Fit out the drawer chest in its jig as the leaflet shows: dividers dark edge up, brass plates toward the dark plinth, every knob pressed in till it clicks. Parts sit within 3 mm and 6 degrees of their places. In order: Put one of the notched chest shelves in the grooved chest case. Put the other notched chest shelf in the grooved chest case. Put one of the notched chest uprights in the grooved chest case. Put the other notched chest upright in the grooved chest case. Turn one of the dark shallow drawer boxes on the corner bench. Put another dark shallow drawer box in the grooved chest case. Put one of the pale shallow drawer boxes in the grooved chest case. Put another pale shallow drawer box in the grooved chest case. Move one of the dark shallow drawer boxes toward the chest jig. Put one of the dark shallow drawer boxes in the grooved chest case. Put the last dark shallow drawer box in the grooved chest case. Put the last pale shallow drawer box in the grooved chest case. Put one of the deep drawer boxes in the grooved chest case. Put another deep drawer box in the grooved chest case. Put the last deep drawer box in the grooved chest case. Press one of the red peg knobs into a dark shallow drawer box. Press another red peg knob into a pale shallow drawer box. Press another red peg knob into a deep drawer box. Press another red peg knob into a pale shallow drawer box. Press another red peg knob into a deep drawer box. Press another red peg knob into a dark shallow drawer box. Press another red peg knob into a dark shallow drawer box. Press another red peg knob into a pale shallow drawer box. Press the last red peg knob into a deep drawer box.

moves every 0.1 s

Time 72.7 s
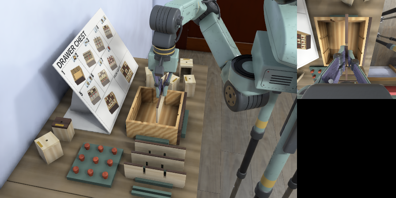C541 R512643425500600501598500480005e552607502

R500506500
R499507500
R499506500
hold
hold
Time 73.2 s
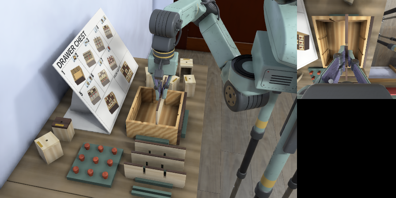C541 R512646425500600501598500480005e552609503

hold
R500509500
R500520500
R500528500
R500530500
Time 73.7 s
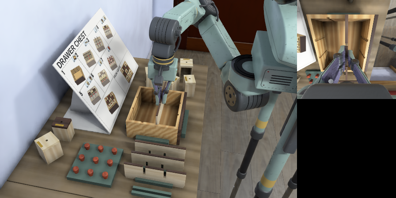C541 R512653425500600501598500480005e551612504

R500526500
R500518500
R500510500
hold
hold
